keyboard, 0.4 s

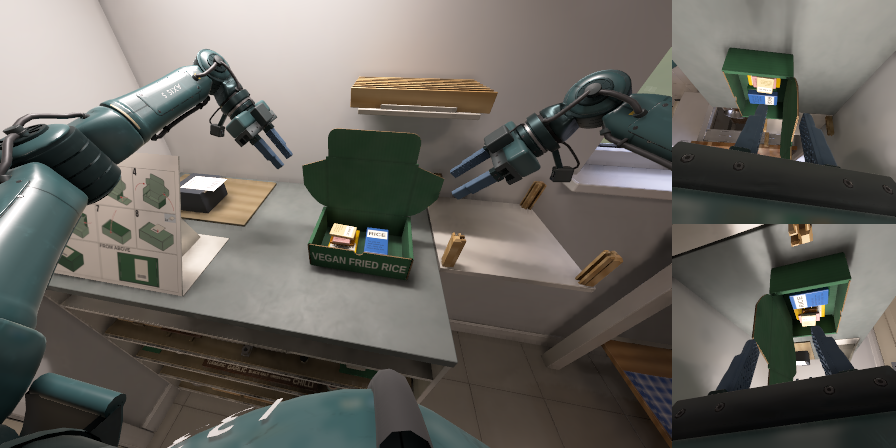R 255 235 422, -56 78 28, -27 15 -95, 64. L -129 229 525, 58 81 -8, 28 -10 95, 40. Base. Head 12 40. Camera 451, 0 64 77, 100 0 0

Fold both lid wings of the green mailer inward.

R> d2 r8 w19 k8 e15 j4 L> d7 f4 w18 k6 q6 l2
